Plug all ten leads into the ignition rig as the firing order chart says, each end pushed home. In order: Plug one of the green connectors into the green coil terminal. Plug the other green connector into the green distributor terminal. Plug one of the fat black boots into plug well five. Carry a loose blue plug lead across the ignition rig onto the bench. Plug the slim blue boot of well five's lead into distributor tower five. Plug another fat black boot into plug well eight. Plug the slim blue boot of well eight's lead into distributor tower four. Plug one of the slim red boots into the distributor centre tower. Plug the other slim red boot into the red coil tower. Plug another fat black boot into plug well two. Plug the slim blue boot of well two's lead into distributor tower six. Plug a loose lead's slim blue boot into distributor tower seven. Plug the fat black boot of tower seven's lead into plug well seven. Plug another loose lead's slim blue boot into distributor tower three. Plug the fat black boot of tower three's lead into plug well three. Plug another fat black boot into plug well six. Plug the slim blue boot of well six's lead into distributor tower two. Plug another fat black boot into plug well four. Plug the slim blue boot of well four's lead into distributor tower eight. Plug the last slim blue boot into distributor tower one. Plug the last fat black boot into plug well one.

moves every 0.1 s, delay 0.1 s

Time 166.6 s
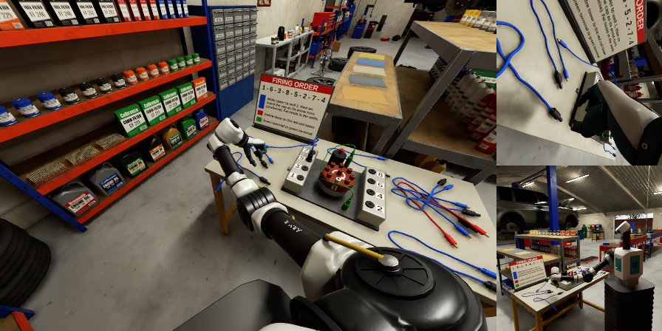C543 R511630397532591474557503582016t515525624i516569625m506544574r490540566l479539559e506602315 E470542

R460497496502483511500
R461496498502484511500t500495501r500500501
R461496498501484511500
R461496498501484511500
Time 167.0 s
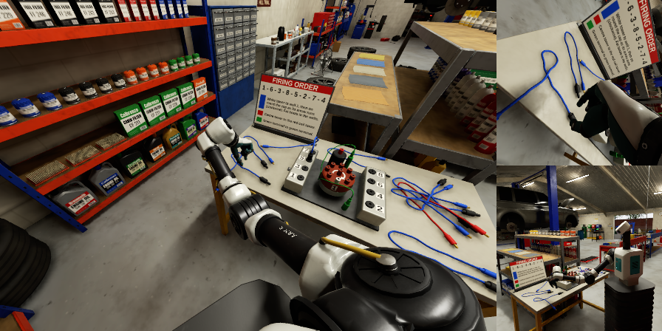C543 R495629397523596483536508593018t515524624i515570625m506544574r490540566l478539560e502603311 E470542

R461496498502484511500
R461496497502484512500
R461495497502484512500
R461496497502484512500
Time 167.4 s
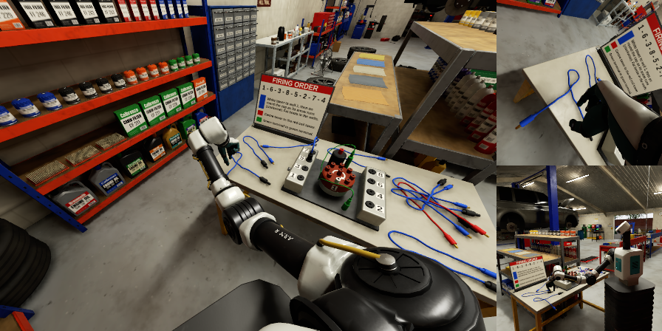C543 R478628397511599489512510599018t515523624i515570625m506544574r490540566l478539560e498604308 E470542

R461496497503484511500
R462497496503484511500
R462497496502483511500
R462496496502484511500
